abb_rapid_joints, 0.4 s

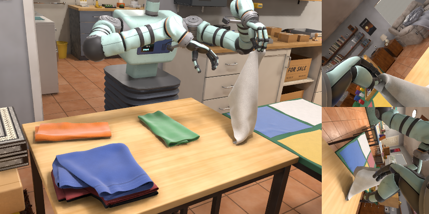R joints 82 51 -50 116 77 -71 20, 536 -16 1028, 55 2 -83, 22 96 17, 46, tips 12 10 105, 18 68 106, 3 68 106. L joints 83 39 -28 93 68 -102 69, 661 104 1120, 37 -7 -93, -91 17 -37, 1, tips 13 -34 103, 18 -47 105, 4 -48 105. Torso joints 191. Base. Camera 1405 -752 1311, -79 49 -37, 51 86 6
T_ROB_R: MoveAbsJ [81.9,51.1,-50.2,116.5,77.2,-70.7,19.7], vmax, fine, tool0;
T_ROB_R: g_MoveTo 45.8;
T_ROB_R: Set_thumb [12.2,10.0,104.7];
T_ROB_R: Set_index [17.8,68.4,105.5];
T_ROB_R: Set_middle [3.0,68.5,105.5];
T_ROB_L: MoveAbsJ [82.7,38.8,-28.2,92.6,68.2,-101.6,69.0], vmax, fine, tool0;
T_ROB_L: g_MoveTo 1.2;
T_ROB_L: Set_thumb [12.8,-33.7,103.2];
T_ROB_L: Set_index [17.9,-47.3,104.8];
T_ROB_L: Set_middle [3.8,-47.7,104.8];
Set_torso [190.6];
Set_base [0.0,0.0,0.0];

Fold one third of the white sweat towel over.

T_ROB_R: MoveAbsJ [82.7,45.9,-54.5,116.3,71.9,-71.3,12.5], vmax, fine, tool0;
T_ROB_R: g_MoveTo 58.5;
T_ROB_R: Set_thumb [12.7,3.8,104.8];
T_ROB_R: Set_index [17.8,74.5,105.5];
T_ROB_R: Set_middle [3.9,74.8,105.6];
T_ROB_L: g_MoveTo 0.0;
T_ROB_L: Set_thumb [14.1,-45.2,98.9];
T_ROB_L: Set_index [17.1,-37.3,100.7];
T_ROB_L: Set_middle [4.0,-42.7,102.5];
